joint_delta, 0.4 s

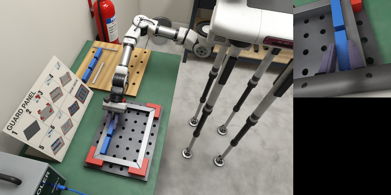R joints 6 98 -99 103 -88 27 5, 584 529 64, -5 79 -62, 100 6 0, 23. Torso joints 622. Base. Camera 280 952 999, 16 -55 -82, -96 -29 0

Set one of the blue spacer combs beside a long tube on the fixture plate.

R501498498501496497501512 B500500500
